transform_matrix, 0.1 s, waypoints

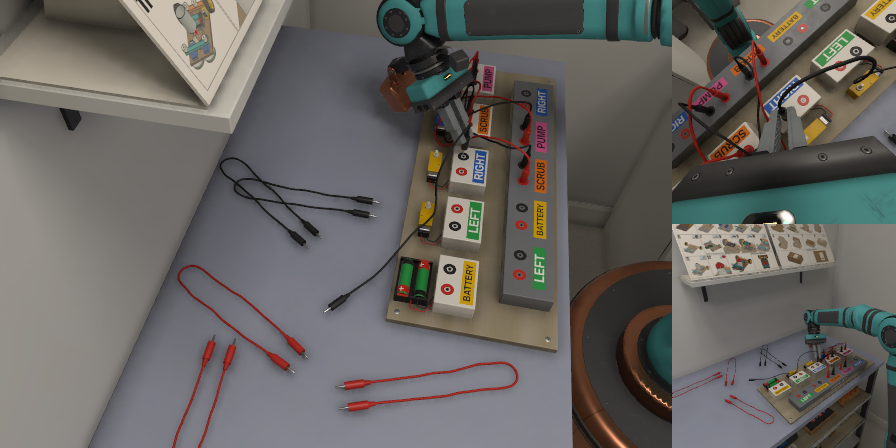R 563 -223 88, -45 45 -77, 70 71 0, 10. Camera 797 587 852, -1 -63 -78, -100 1 0
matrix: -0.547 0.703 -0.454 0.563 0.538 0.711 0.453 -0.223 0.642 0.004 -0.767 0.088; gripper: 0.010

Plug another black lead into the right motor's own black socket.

matrix: -0.546 0.703 -0.456 0.563 0.538 0.711 0.453 -0.223 0.642 0.002 -0.766 0.088; gripper: 0.006
